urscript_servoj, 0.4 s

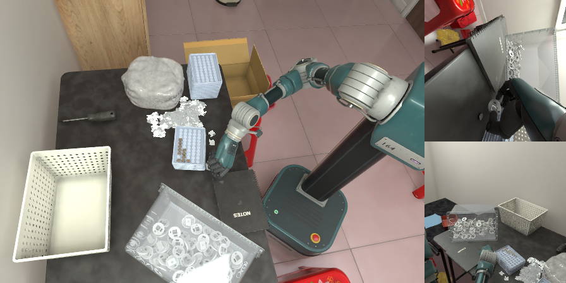R joints -43 27 38 123 57 -42 -71, 332 -432 13, 42 -48 -77, 77 63 2, 15, tips 17 26 106, 17 68 108, 6 43 74, -10 40 66, -21 39 60. Torso joints 612. Camera 731 -259 949, -45 -21 -87, -56 82 10
servoj([-0.7545, 0.4653, 0.6589, 2.1480, 0.9934, -0.7397, -1.2393])
rq_move(215)
set_thumb([0.017, 0.026, 0.106])
set_index([0.017, 0.068, 0.108])
set_middle([0.006, 0.043, 0.074])
set_ring([-0.010, 0.040, 0.066])
set_little([-0.021, 0.039, 0.060])
set_torso([0.612])

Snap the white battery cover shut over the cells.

servoj([-0.7533, 0.4673, 0.6566, 2.1413, 0.9962, -0.7356, -1.2434])
rq_move(216)
set_ring([-0.009, 0.040, 0.066])
